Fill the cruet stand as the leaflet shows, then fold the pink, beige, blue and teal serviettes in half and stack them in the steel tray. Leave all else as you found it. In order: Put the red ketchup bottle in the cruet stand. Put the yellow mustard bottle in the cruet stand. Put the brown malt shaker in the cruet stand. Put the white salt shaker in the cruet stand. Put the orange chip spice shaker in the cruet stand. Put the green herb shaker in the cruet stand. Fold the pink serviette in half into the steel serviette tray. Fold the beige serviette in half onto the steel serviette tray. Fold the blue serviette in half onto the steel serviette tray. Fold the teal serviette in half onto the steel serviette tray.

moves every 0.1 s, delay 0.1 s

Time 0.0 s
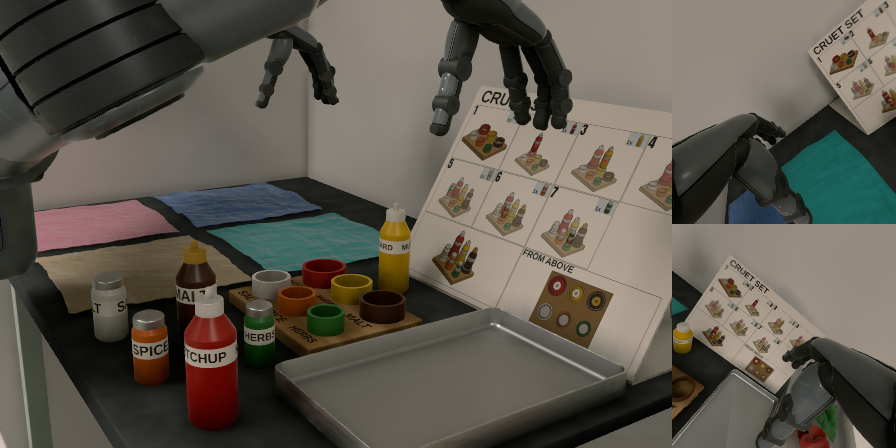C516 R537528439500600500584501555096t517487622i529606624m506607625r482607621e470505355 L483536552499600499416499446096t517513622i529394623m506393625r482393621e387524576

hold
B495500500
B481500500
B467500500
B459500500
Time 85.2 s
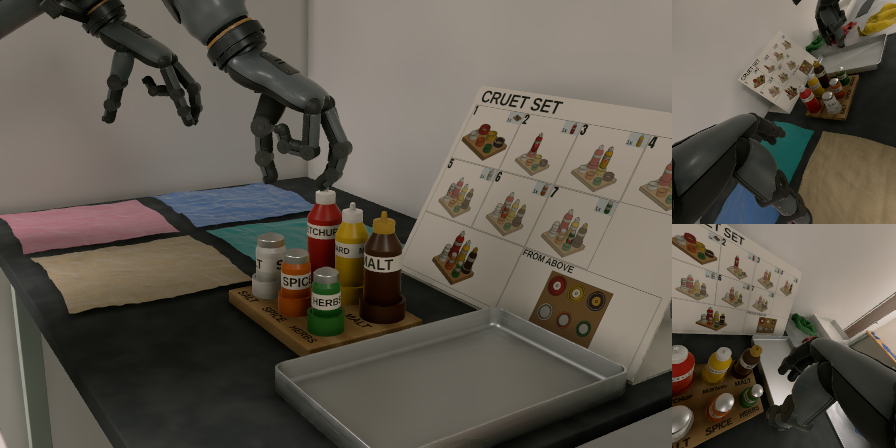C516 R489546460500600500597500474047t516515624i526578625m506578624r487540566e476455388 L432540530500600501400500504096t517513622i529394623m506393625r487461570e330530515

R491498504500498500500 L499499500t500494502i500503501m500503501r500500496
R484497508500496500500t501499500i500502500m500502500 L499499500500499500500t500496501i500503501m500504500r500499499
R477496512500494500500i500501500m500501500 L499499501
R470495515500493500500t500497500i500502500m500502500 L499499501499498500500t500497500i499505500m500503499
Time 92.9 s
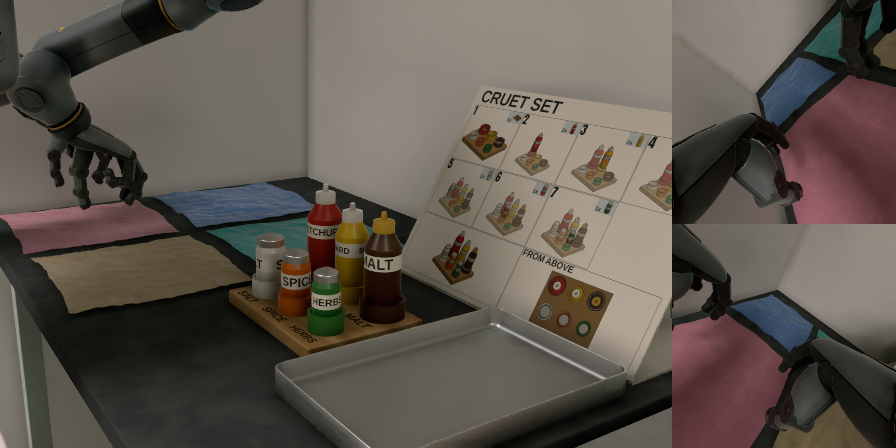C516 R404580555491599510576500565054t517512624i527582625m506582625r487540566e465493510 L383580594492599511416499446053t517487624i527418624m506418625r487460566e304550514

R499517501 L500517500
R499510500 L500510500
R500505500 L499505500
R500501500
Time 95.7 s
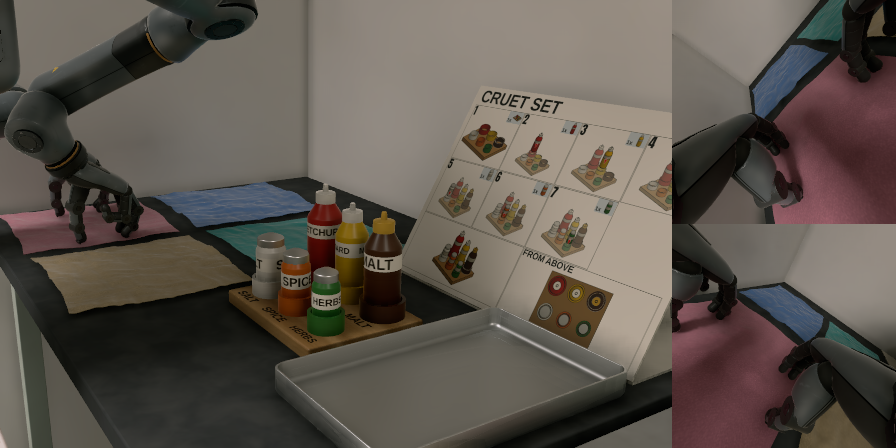C516 R403592555491599510576500565055t517511623i527582625m506582625r487540567e461499511 L382592594493599512416500446054t517488624i527418625m506418625r487460567e304551511

R500502500
R500503500
L500502500
hold
hold
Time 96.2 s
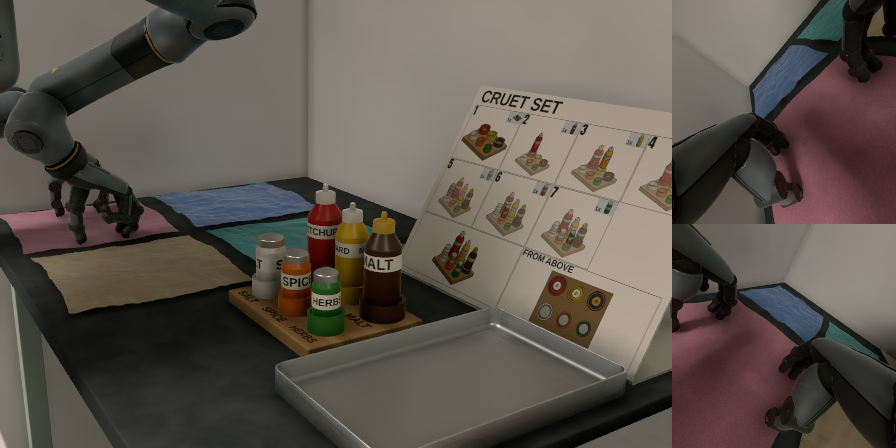C516 R403592555491599511576499565054t517511623i527582625m506582624r487540567e461500511 L382592594493599512416501446053t517488624i527418624m506418625r487460567e304551511

Rt500502500 Lt500498500i500501500m500501500
Rt501507500i500497500m500497500r500500499 Lt500493499i500503500m500503499r500500499
Rt501513499i500494499m500494499r500500497 Lt500488499i500506500m500506499r500500497
Rt501516498i499492499m500492499 Lt501487498i499508500m500507499
Rt501514498i499492499m500491499r500500497 Lt501490499i499509500m500506500r500500497
Rt499493501i500501500m500498501r500500503 Lt500507501i500503500m500499501r500500503
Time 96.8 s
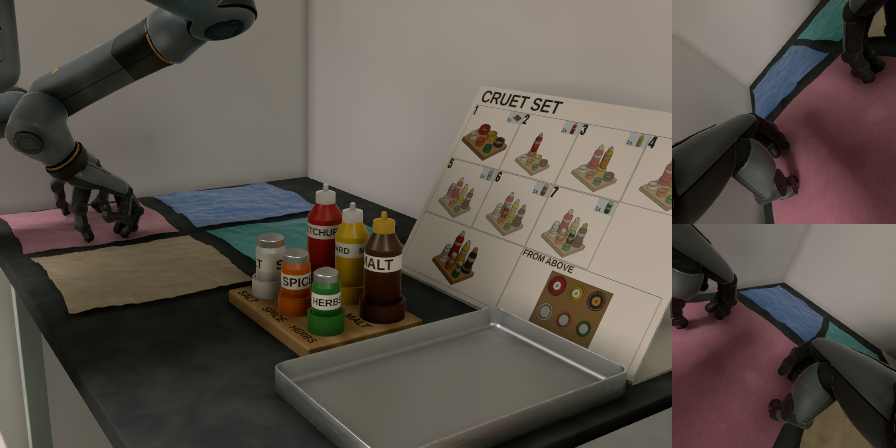C516 R403593555491599511576499565032t518527622i526574624m506577623r487540564e461500511 L383592594493599512416501446035t518474622i526422625m506425624r487460563e305551511

Rt499490502i500502501m500499502r500500503 Lt499506501i500501500m500498501
Lt499507501i500502500m500499501r500500503
Rt500499500m500500501 Lt499500500i500501500
Rt500507499i500497500m500498500 Lt500495499i500503499m500503499r500500499
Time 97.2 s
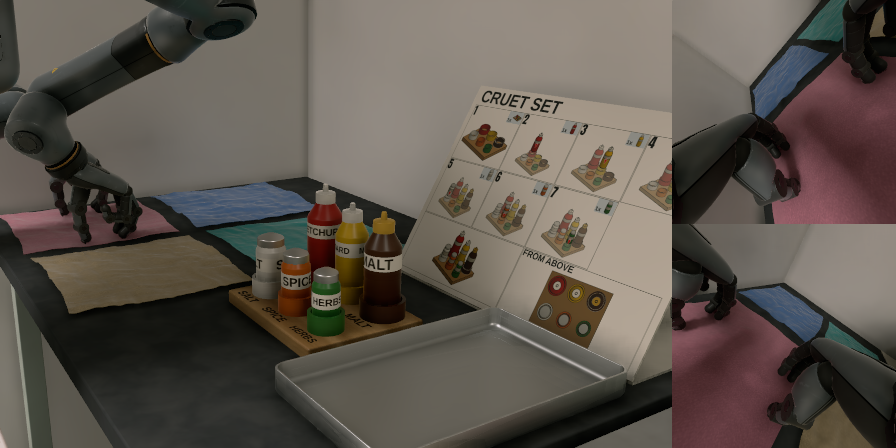C516 R403592555492599511576499565042t517518624i526576625m506577624r487540566e461500511 L382592594493599512416501446042t517481624i526421625m506424625r487460567e304551511

Rt501512498i500495499m500496499r500500497 Lt501488498i499506499m500505498r500500497
Rt501513498i500494499m500494499 Lt501484497i499509499m500507498
Rt500495501i500501500m500497501r500500501 Lr500500497
Ri500502501 Lt499510502i500503501m500498502r500500502
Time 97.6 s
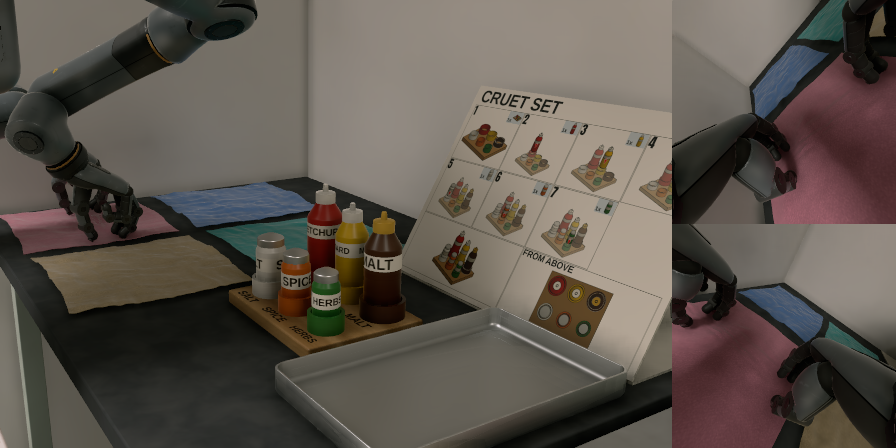C516 R403593555492599511576499565028t518529622i526571624m506575624r487540564e461500511 L382592594493599512416501446021t518466621i526426624m506430623r487460564e305551511

Rt499495501i500501500m500500501 Lt499512503i500502501m500498502r500500503
Rt500499500m500496500
Rt500502500i500496500m500494500 Lt500501500i500504500m500502500
Rm500495500 Lt500495499i500503499
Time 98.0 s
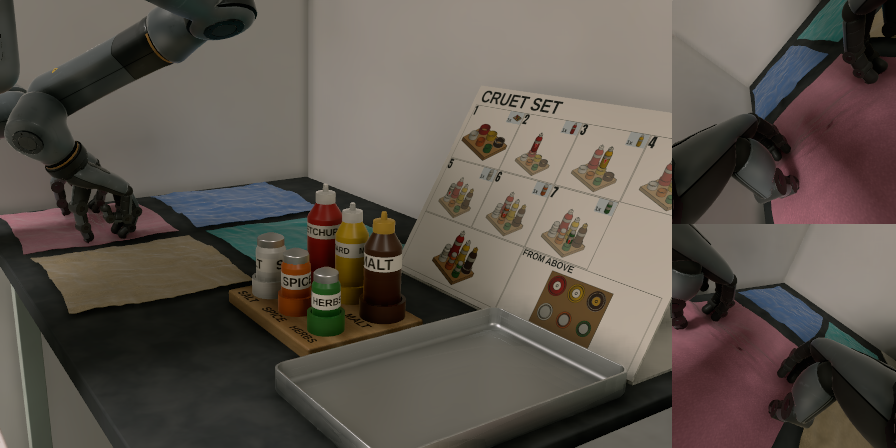C516 R403592555492599511576499565035t517523623i526572624m506575625r487540567e461500511 L382592594493599512416501446033t517477624i526427625m506429625r487460566e304551511

Rt500504499i500499500m500498499 Lt500499500i500504500m500502500
Rt501511498i500497499m500495498r500500498 Li500504499
Rt501516496i500494498m500492498r500500497 Lt500501500i500501500
Rt502521494i499490498m500488497r500500497 Lt501494499i500504499m500503499r500500499
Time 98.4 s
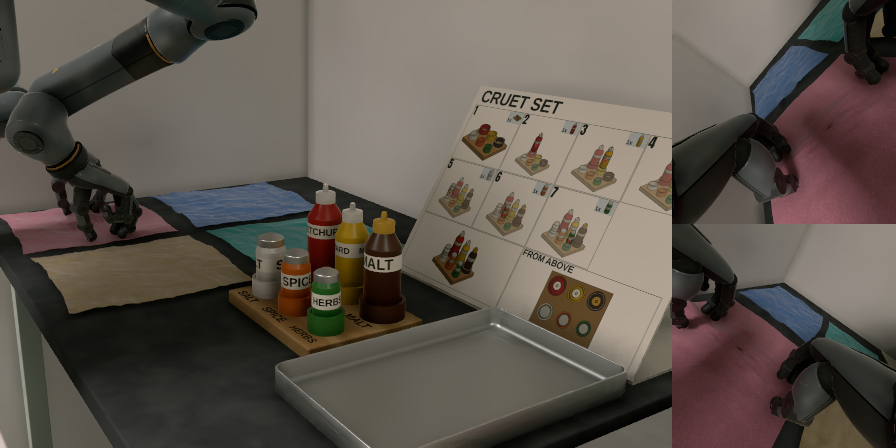C516 R403593555492599511576499565021t518532622i525567624m506572623r487540565e461500511 L383592594493599512416501446030t517476624i526428625m506430625r487460567e304551511

Rt502518494i499491498m500489497r500500497 Lt501487497i499507499m500506498r500500497
Rt501510497i499493499m500492498r500500497 Lt502482495i499510498m500509497
Rt498481506i501507502m500504503r500500503 Lt501486496i499510498r500500497
Lt499510503i500501501m500496502r500500503
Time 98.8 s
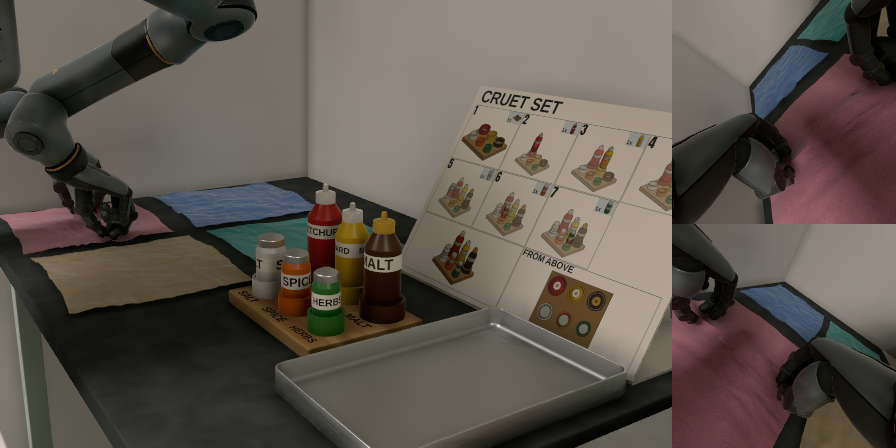C516 R403593555491599510576500565001t519544619i525561623m506562622r487540563e461500511 L382592594493599512416500446006t518459619i525435623m506439622r487460563e304551511

Rt498484505i500505502m500503503r500500504 Lt499513504i500497501m500495502
Rm500503503 Lt499506502i500499500m500499501r500500502
Rt500501500m500501502 Lt500493498i500502499m500505499r500500497
Rt500505500i500499500m500501501 Lt501485496i500506499m500508498r500500497
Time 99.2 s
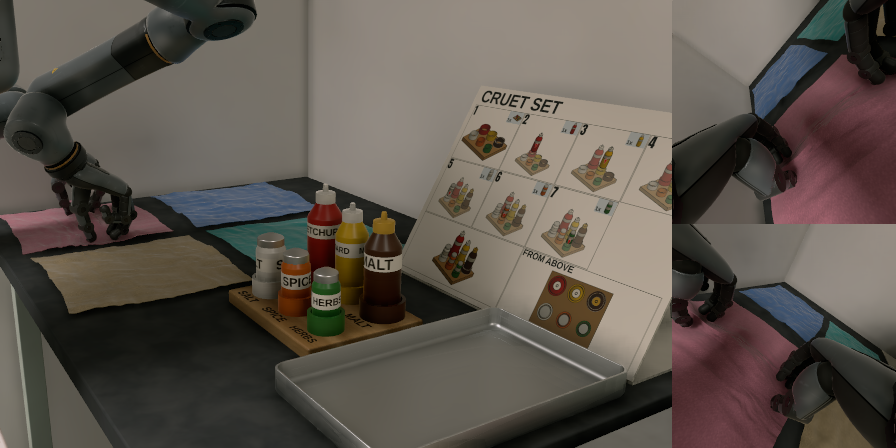C516 R402593555491599510576500565019t517529624i525566625m506563624r487540566e461500511 L382592594493599512416500446015t517467622i525435624m506437624r487460565e304551511

Rt501509498i500497499m500499500r500500498 L500501500t502484495i499508498m500508497r500500497
Rt501512497i500495498m500498499r500500497 Lt501489497m500506498r500500497
Rt501510497i500495499m500497499 Lt501493498i500506499m500504499
Rt501511496i500494498m500495498r500500497 Lr500500497
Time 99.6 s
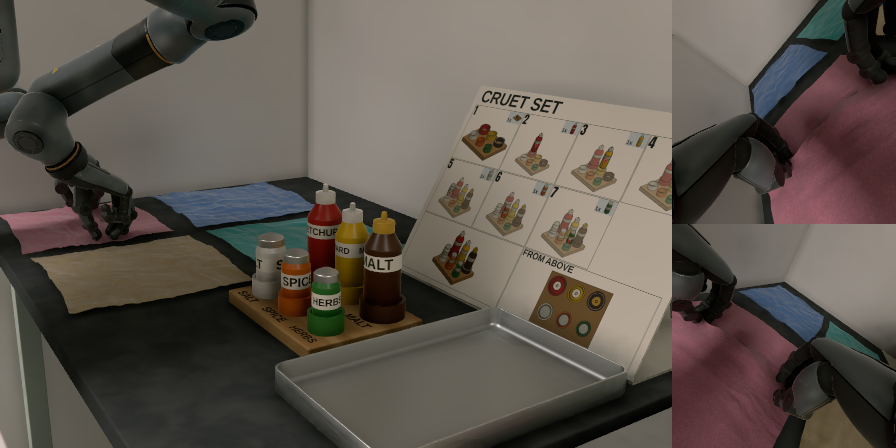C516 R403593555491599510576500565005t518541621i525561623m506562623r487540564e461500511 L382592594493599512416500446000t518456619i525440623m506443622r487460561e304551511

Rt501508497r500500497 Lt500496498m500504499r500500497
Rt499489503i500503501m500502502r500500504 Lt500498500m500503500
Rt499490504r500500504 Lt500497499r500499498
Rt500500501i500500501m500500501r500500502 Lt500495499m500504499
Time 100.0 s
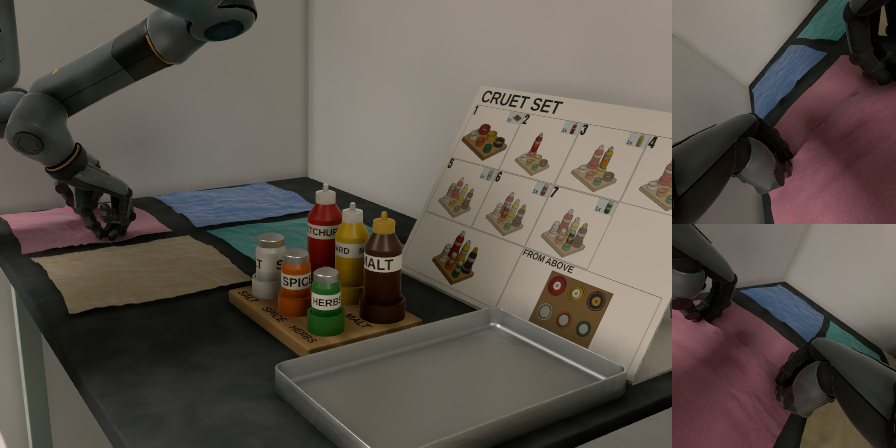C516 R402593554491599510576500565006t518538622i525561624m506559622r487540565e461500511 L382592594493599512416500446000t518456620i525441623m506444623r487459558e304551511

Rt499497502i500498501m500501502r500500501 Lt500496499i500504499r500499499
Rt500503499i500499500m500500501 Lt500497499m500503499r500499499
Rt501510496i500495498m500496499r500500498 Lt500495498m500504498r500499499
Rt502519492i499491496m500492497 Lt501490496i499507498m500506497
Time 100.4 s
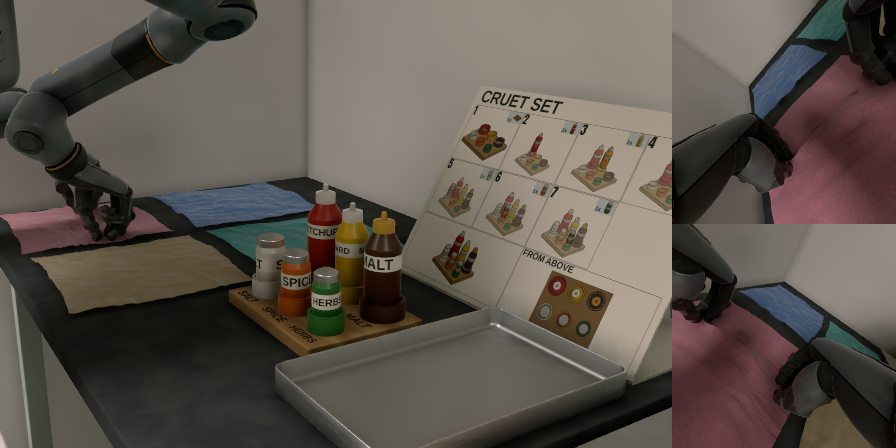C516 R403593555491599510576500565000t518541622i525559624m506557623r487540566e461500511 L382592594493599512416500446000t518456620i525441623m506444623r487458557e304551511

Rt502517493i499491497m500492497r500500497 Lt502487494i499508497m500508496
Rt502514494m500494497r500500497 Lt502485494i499509497
Rt499490504i500503502m500503503r500500503 Lt502485493i499510497m500508496
Rt499493504i500499501m500501503 Lt502484493m500508496
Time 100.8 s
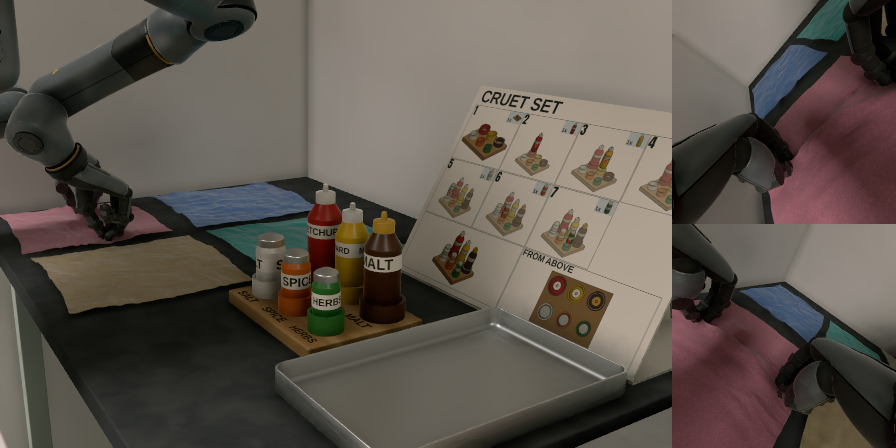C516 R403593555491599510576500565000t518547620i525558624m506553622r487540563e461500511 L382592594493599512416500446000t518456621i525441624m506445623r486458557e304551511

Rt499495504i500498501m500500503 Lm500509496
Rt499500502i500496501m500498502 Li499510496
Rt500504500i500496500m500497501 Lt502483493i499511496m500510496
Rt500505500i499494500m500496501
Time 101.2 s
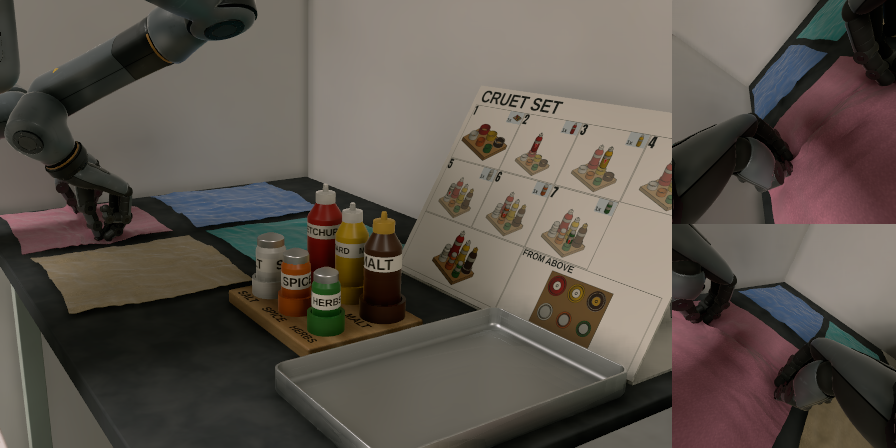C516 R403592555491599511576500565000t517542624i524555625m506551624r487540566e461500511 L382592594493599512416500446000t518456621i525442624m506445623r486458557e304551511

Ri499493499m500496500
Ri499493498 Lt502482492i499511496m500510495
Rt501514495i499492497m500495497r500500499
Rt503525490i499488495m500490494r500500497 Li499512496m500511495
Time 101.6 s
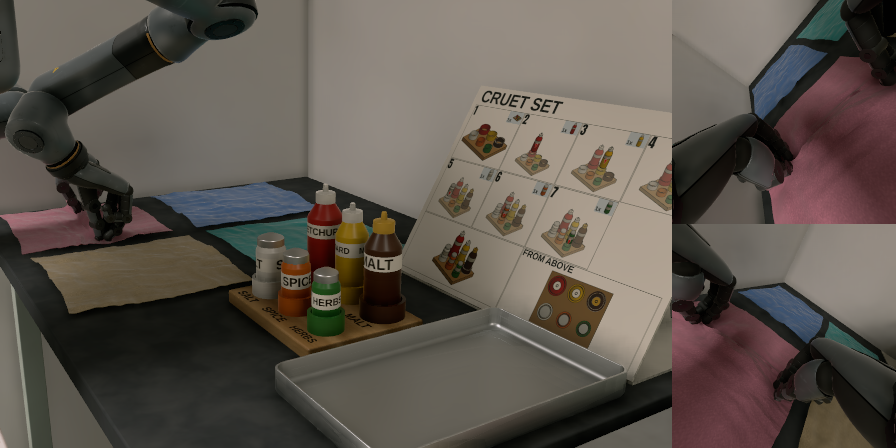C516 R403592555491599511576500565000t516542625i524552625m506550625r487540566e461499511 L382592594493599512416500446000t517456621i524442624m506445624r486458557e304551511

Rt504531486i499485493m500487492
Rm500487493r500500497
Rr500500497 Lt502481491m500511494
hold
R499502499r500500497
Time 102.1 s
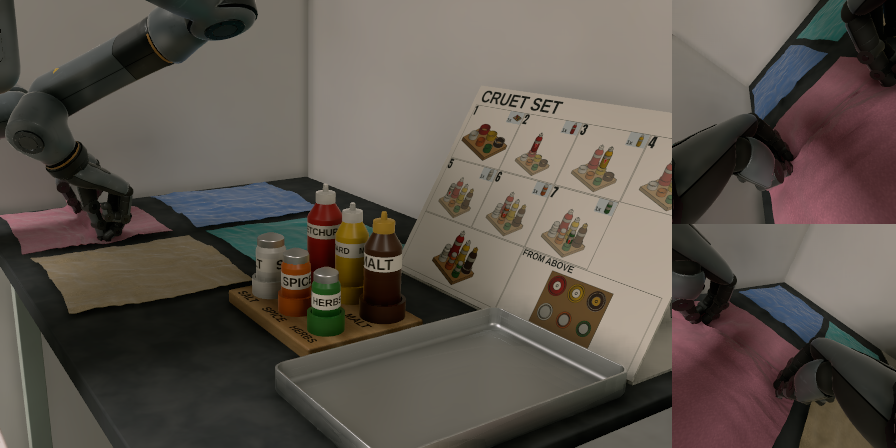C516 R403593555491599511576500565000t516545624i524552625m506549624r487540561e461500511 L382592594493599512416500446000t517456621i524443624m506446624r486458557e304551511

hold
Rr500501497
hold
Rr500501498
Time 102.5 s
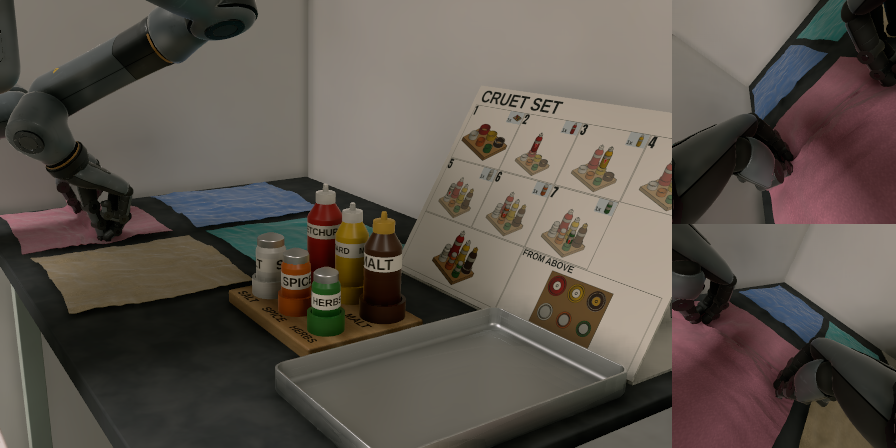C516 R403593555491599511576500565000t516545624i524552625m506549624r487541558e461500511 L382592594493599512416500446000t517456621i524443624m506446624r486458557e304551511

R499501499r500501499
R499496499499500501500r500501499
R498491499499500502500r500501499
R499488500499500502500r500501499e507497497
R499489500499500502500e507497497
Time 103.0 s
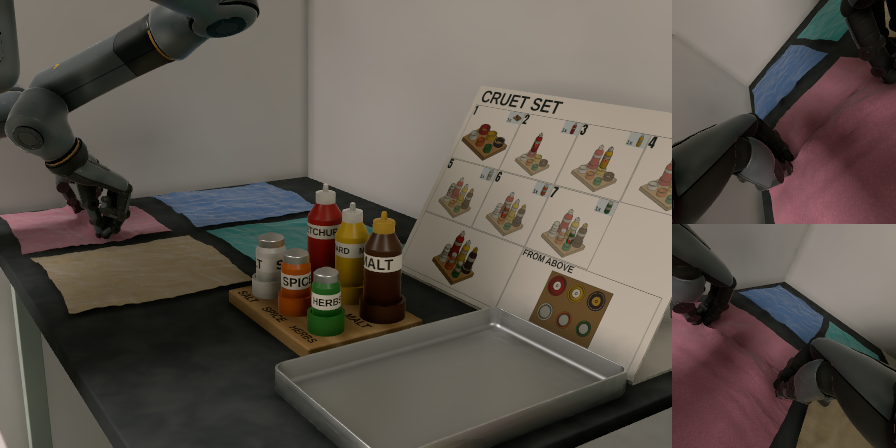C516 R402590554490599510576502565000t516545624i524552625m506549624r486542557e463498510 L382592594493599512416500446000t517456621i524443624m506446624r486458557e304551511

R500494500
hold
R500500500499500500500
Rt501497500i500499500m500502501r500499504
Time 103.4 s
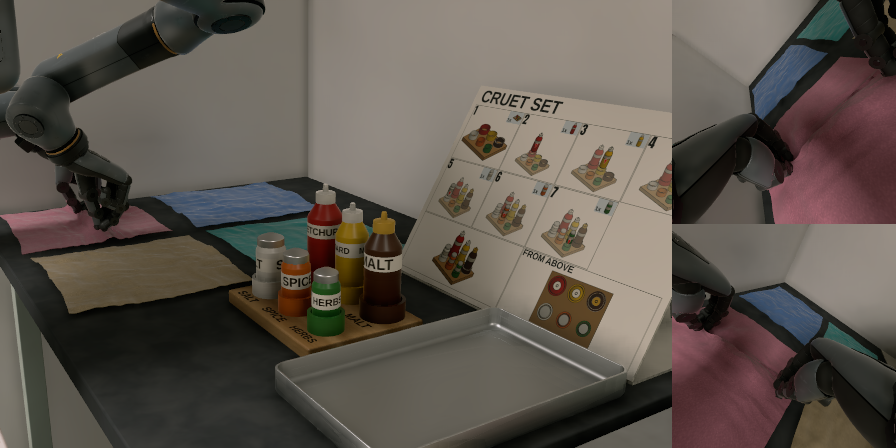C516 R402588554488599509576503565000t516545624i524552625m506549624r486543556e464498510 L382592594493599512416500446000t517456621i524443624m506446624r486458557e304551511

Rr500498506
Rm500502500r500498507
Ri500498499r500499506
Ri500500499
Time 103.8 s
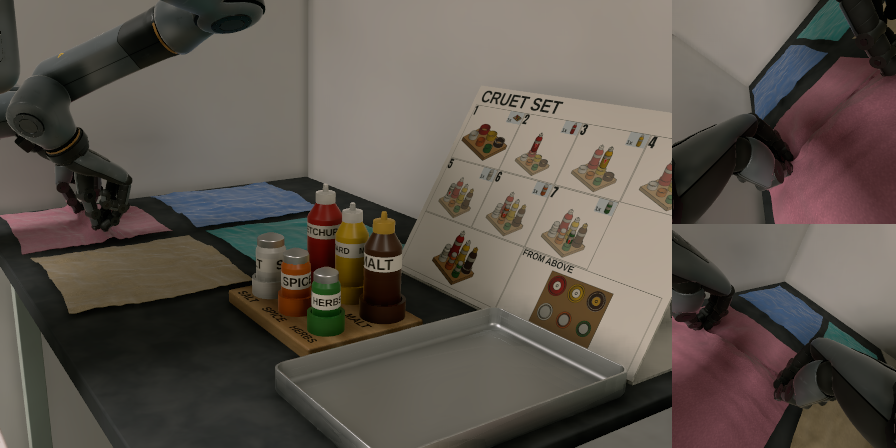C516 R402588554488599508576504565000t517541624i524553625m506550624r487541563e464498510 L382592594493599512416500446000t517456621i524443624m506446624r486458557e304551511

Rt500493501i501510502m500498497
Rt500478503i503526504m500489482
Rt498459500i504540501m500489464r500500501
Rt501456497i504539497m500495461
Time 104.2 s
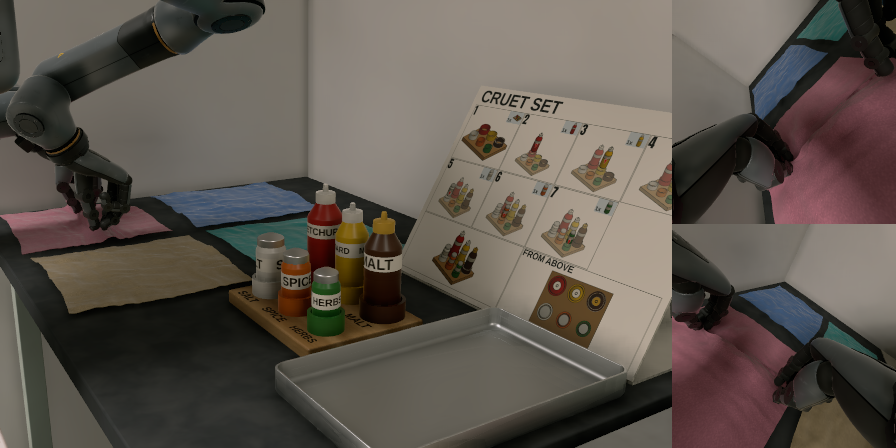C516 R402588554488599508576504565012t517528627i526571629m506542612r487541565e464498510 L382592594493599512416500446000t517456621i524443624m506446624r486458557e304551511

Rt501468495i502524496m500504471
Rt501482496i502516496
hold
Rm500501498
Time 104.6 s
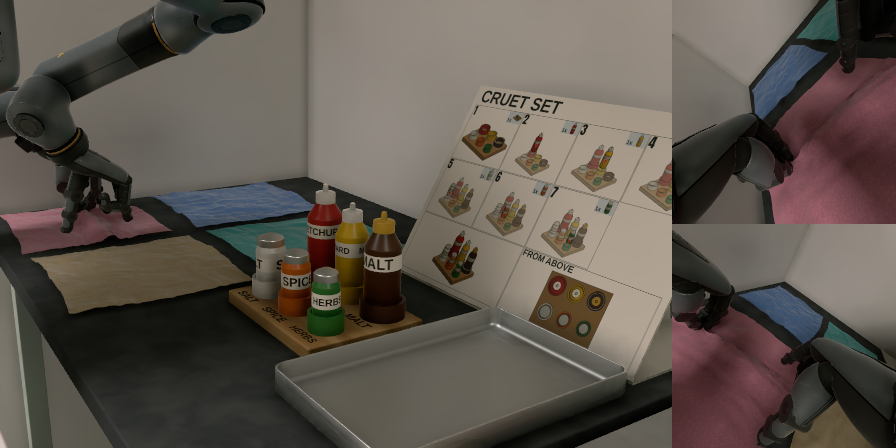C516 R402588554488599508576504565070t517488622i529604624m506544576r487541566e464498510 L382592594493599512416500446000t517456621i524443624m506446624r486458557e304551511

hold
hold
Rt500511502i499495501
Ri499490501
Rt500512501i499489501
